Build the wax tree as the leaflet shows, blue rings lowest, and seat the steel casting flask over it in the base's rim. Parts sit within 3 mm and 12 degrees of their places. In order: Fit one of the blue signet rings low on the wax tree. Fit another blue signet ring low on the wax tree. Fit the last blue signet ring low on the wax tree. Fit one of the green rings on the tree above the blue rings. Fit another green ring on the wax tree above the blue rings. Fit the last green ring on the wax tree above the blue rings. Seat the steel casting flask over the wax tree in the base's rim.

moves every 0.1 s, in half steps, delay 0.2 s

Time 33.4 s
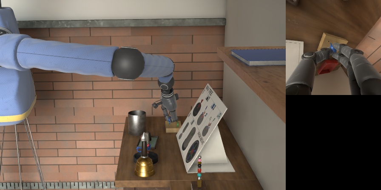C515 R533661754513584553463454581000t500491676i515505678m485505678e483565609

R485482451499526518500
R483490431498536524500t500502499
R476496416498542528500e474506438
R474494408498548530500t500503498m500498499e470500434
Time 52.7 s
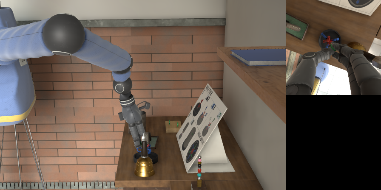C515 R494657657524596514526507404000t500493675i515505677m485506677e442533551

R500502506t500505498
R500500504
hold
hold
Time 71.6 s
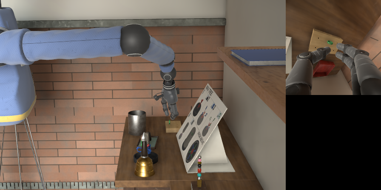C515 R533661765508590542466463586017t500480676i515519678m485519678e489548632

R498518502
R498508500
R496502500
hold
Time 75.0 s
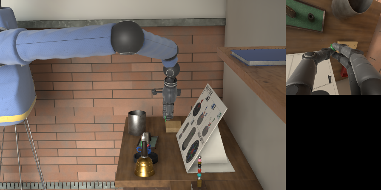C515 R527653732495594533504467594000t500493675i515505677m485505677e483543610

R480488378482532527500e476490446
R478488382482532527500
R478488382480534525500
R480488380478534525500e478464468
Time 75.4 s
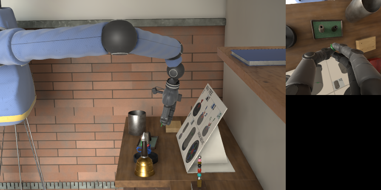C515 R522651706484595526532480593000t500493675i515505677m485505677e477541596

R480488384476532522500e481450481
R481486392477530520500e483444489
R482490411481524517500t500505498e487462491
R487492429485518513500e492480495
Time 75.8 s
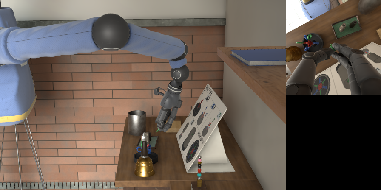C515 R518649680473594518556500583000t500493675i515505677m485505677e471534586

R491508455489510509500
R496518478494506506500
R499518492
R498510500
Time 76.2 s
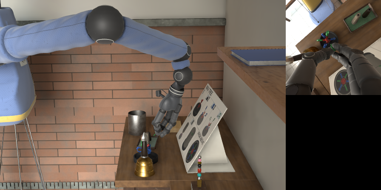C515 R515648664466593513566514573000t500493675i515505677m485505677e468529583

R496504502
hold
hold
R498498502
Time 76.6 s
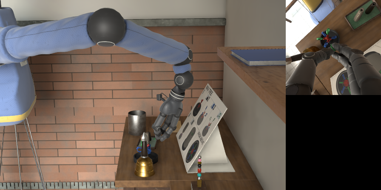C515 R515652663465593512567516572000t500493675i515505677m485505677e469531584

hold
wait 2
R492506503500500502500
R484514503500500504500
R480518503500500504500
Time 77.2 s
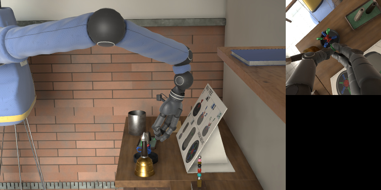C515 R515652663465593512567516572000t500493675i515505677m485505677e469531584

R480516503
R484512501
R488508501
R490506501
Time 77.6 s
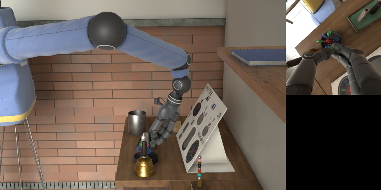C515 R511656663463592512567517572000t500493675i515505677m485505677e469534583

R490504501
R490504501
R490504501
hold
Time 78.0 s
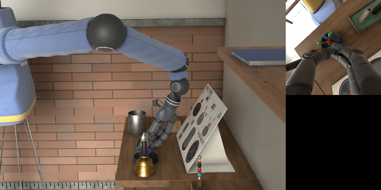C515 R510658663463592512567517572000t500493675i515505677m485505677e469535582

hold
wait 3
Rt500504498i500498499m500497499
Rt500497500i500504500m500503500
Rt500491501i500511501m500510501
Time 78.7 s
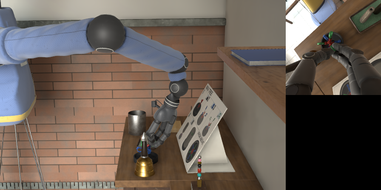C515 R509659663463592512567517572000t500493675i515505677m485505677e468536581

Rt500489501i500512501m500512501
hold
hold
hold
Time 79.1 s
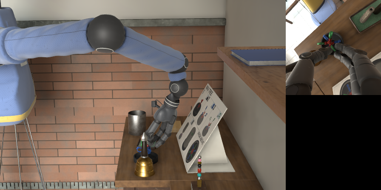C515 R509659663463592512567517572009t500484676i515515678m485514678e468536581

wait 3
R502476502t500491500i500509500m500509500
R506456502t500483500i500517500m500517500e501478510
R504444502t500476500i500524500m500524500e499466512
R500446504t500474500i500526500m500526500e497454514
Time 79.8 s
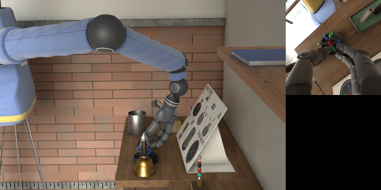C515 R509657663462592512567518572017t500479676i515519678m485519678e468535581

R495460514498500500500t500474500i500527500m500527500e501460518
R492476528498500498500t500480500i500521500m500521500e505472520
R489482545496502496500
R486480561496504494500
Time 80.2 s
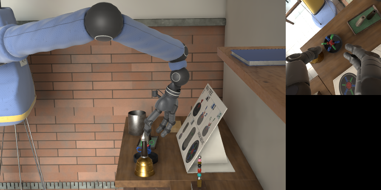C515 R510647664463592512567518572079t500448677i515549678m485549679e467526583

R481480577497504490500
R476486587497504490500e518496533
R475490595495504490500e523494546
R475494599495504488500e526500554
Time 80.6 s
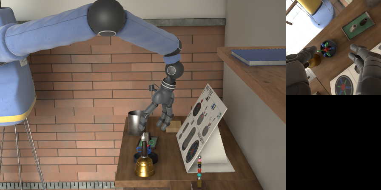C515 R507644676468594510569516570102t500437677i515561678m485561679e469523588

R475498601495504488500e528504558
R477498597497506488500e526502560
R475498597497506488500e526500564
R475498599497506488500e525500568
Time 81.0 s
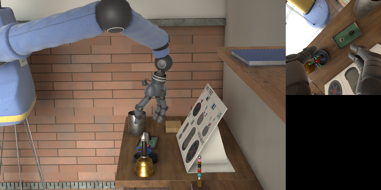C515 R503643696476597507572513568102t500437677i515562678m485562679e475522600

R475498601497504488500e527502580
R475498597497504488500e523498580
R475498599497504488500
R475500595497506488500
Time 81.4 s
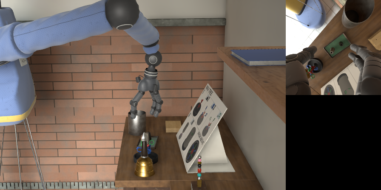C515 R498643717485599505576509564102t500437677i515562678m485562679e480521616

R476502591497506488500
R480502585497504488500e512500587
R483504571497502490500e507496577
R484508557499502492500e506504561
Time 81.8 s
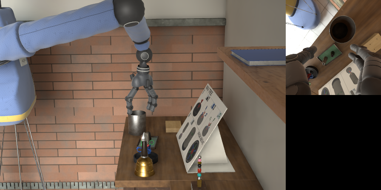C515 R494644737493600502579504561102t500437677i515562678m485562679e484521635

R487508539498502496500
R492506526500502498500
R495504516500500498500
R497500510500500498500
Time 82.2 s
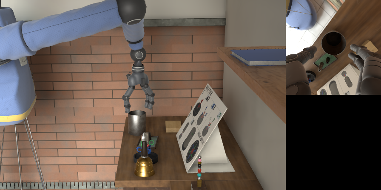C515 R491646750499600500580501559102t500437677i515562678m485562679e486520649

hold
hold
hold
hold
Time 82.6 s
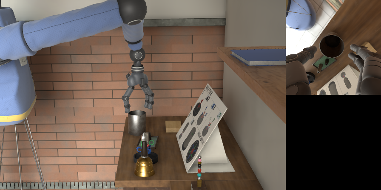C515 R491647752500600500581500559102t500437677i515562678m485562679e486521651

hold
R492514499
R488530497
R490540497
R494540500e506524506
R496532502e503518508
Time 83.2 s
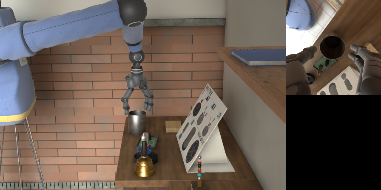C515 R490650751500600500581500559102t500437677i515562678m485562679e487524651

R496516502e504516502
R498504502
hold
hold
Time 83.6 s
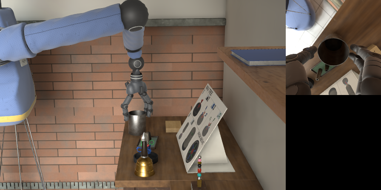C515 R489657751500600500581500559102t500437677i515562678m485562679e488527653

hold
R498498502t500508500i500495500m500496500
hold
Rt500506500i500495500
Rt500501500i500495500m500496500
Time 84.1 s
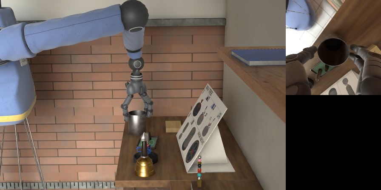C515 R489657751500600500581500559100t500439677i515561678m485561679e488528652

Ri500495500m500496500
Ri500495500m500496500
Rt500502500i500495500m500496500
Rt500504500i500495500m500496500
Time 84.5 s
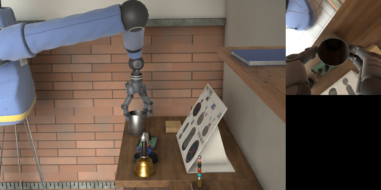C515 R489657751500600500581500559088t500444677i515553678m485555679e488528652

Rt500504500i500501500m500495500
Rt500499500i500501500m500500499
Rt500507500i500494500m500495500
Rt500515499i500487499m500489499
Rt500522497i500483498m500484498
hold
R498490502t500522497i500482498m500483498
R498480502
R498462502
R498442502
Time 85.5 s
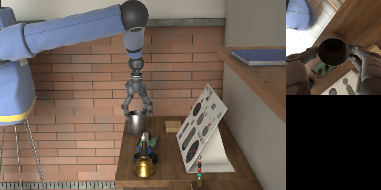C515 R489657751500600500581500559082t500447677i515551678m485551678e488528652

R498422500e487452491
R498406498e483442487
R499406486e482446473
R503418462e481452453
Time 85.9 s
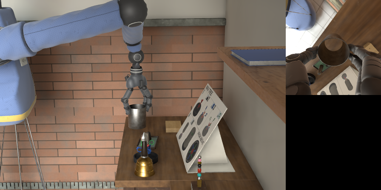C515 R489646751500600500581500559082t500447677i515551678m485551678e486521650

R506440436e483466433
R508466418e486484419
R506488408e486498413
R506494406e484502411
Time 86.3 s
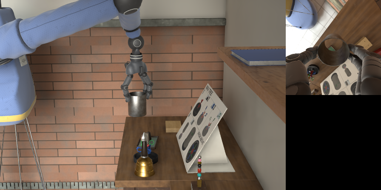C515 R490630743500600500581500559082t500447677i515551678m485551678e482510640

R506496406e480502412
R506496406e478504414
R507496404e474504412
R506494406e472506414
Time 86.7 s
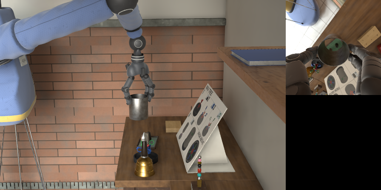C515 R492629723500600500581500559082t500447677i515551678m485551678e478509621

R509496404e468506412
R506496406e466508417
R508494406e462508417
R506496406e459510419
